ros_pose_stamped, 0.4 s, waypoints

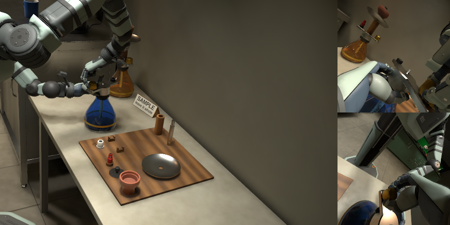R 405 -225 204, 1 -1 -100, -55 83 -1, 23, tips 12 20 104, 21 56 105, 6 56 105, -8 34 51. L 466 -235 155, -1 -100 0, -100 1 -1, 50, tips 14 -6 104, 18 -68 105, 5 -69 105, -9 -66 102. Base. Camera -751 -937 834, 84 28 -46, 39 -91 15
right_pose: {position: {x: 0.4054, y: -0.2253, z: 0.2038}, orientation: {x: -0.289, y: 0.957, z: -0.005, w: 0.001}}
right_gripper: {position: 0.0230}
right_thumb: {thumb_x: 0.0120, thumb_y: 0.0203, thumb_z: 0.1043}
right_index: {index_x: 0.0207, index_y: 0.0560, index_z: 0.1054}
right_middle: {middle_x: 0.0055, middle_y: 0.0560, middle_z: 0.1046}
right_ring: {ring_x: -0.0083, ring_y: 0.0336, ring_z: 0.0507}
left_pose: {position: {x: 0.4665, y: -0.2350, z: 0.1554}, orientation: {x: 0.493, y: -0.506, z: 0.500, w: 0.501}}
left_gripper: {position: 0.0502}
left_thumb: {thumb_x: 0.0137, thumb_y: -0.0057, thumb_z: 0.1045}
left_index: {index_x: 0.0180, index_y: -0.0684, index_z: 0.1052}
left_middle: {middle_x: 0.0046, middle_y: -0.0686, middle_z: 0.1053}
left_ring: {ring_x: -0.0093, ring_y: -0.0660, ring_z: 0.1023}
base: {forward: 0.0000, left: 0.0000, turn_left: 0.000}

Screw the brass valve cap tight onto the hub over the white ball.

right_pose: {position: {x: 0.4073, y: -0.2245, z: 0.2018}, orientation: {x: 0.132, y: 0.991, z: -0.003, w: 0.000}}
right_gripper: {position: 0.0088}
right_thumb: {thumb_x: 0.0160, thumb_y: 0.0433, thumb_z: 0.0973}
right_index: {index_x: 0.0188, index_y: 0.0443, index_z: 0.1025}
right_middle: {middle_x: 0.0046, middle_y: 0.0475, middle_z: 0.1016}
right_ring: {ring_x: -0.0083, ring_y: 0.0346, ring_z: 0.0481}
left_pose: {position: {x: 0.4678, y: -0.2348, z: 0.1495}, orientation: {x: 0.501, y: -0.503, z: 0.498, w: 0.498}}
left_gripper: {position: 0.0358}
left_thumb: {thumb_x: 0.0151, thumb_y: -0.0430, thumb_z: 0.0956}
left_index: {index_x: 0.0165, index_y: -0.0502, index_z: 0.1022}
left_middle: {middle_x: 0.0042, middle_y: -0.0584, middle_z: 0.1032}
left_ring: {ring_x: -0.0092, ring_y: -0.0609, ring_z: 0.1016}
base: {forward: 0.0001, left: -0.0003, turn_left: 0.001}
